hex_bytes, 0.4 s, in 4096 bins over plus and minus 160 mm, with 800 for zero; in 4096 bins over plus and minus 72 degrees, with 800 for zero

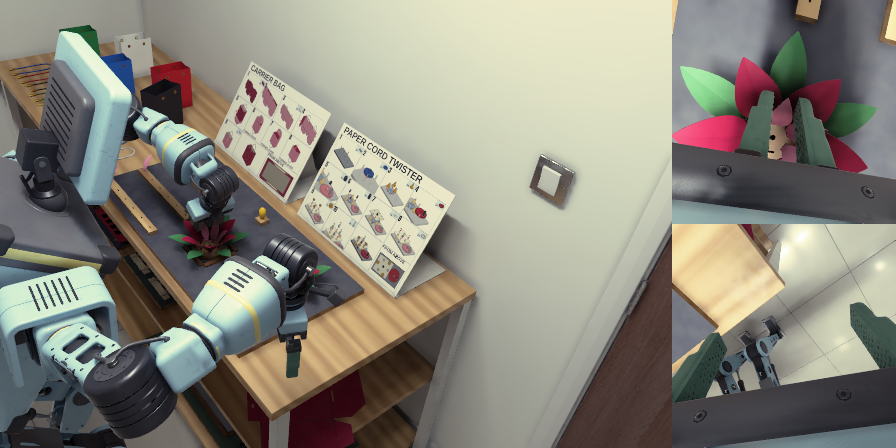R -20 854 739, 0 100 0, 25 0 -97, 110. L -265 983 1245, -29 88 37, 78 -1 63, 20. Base. Camera 1062, 5 61 79, 100 -9 0

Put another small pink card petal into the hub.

8008008008008008000007FA7FE80E7F48037F9C21800800800
